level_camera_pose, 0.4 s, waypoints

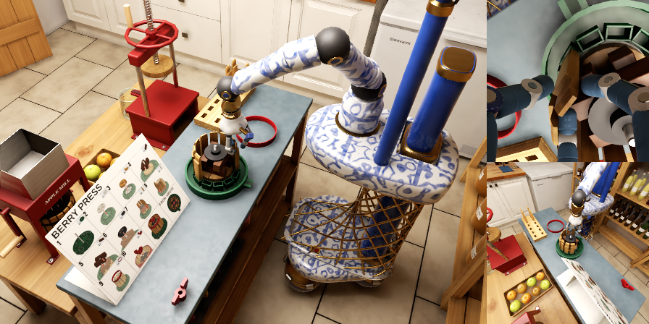R -12 1013 1000, 8 100 2, -99 8 -12, 29, tips 0 -23 146, 19 11 147, -19 11 147. Base. Camera 1164, 1 74 67, 100 -1 0
R497753500508600502401508488029t500500500i500500500m500500500 B500500500

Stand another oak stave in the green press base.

R497735510508600501400508498032t500498500i501501500m499501500
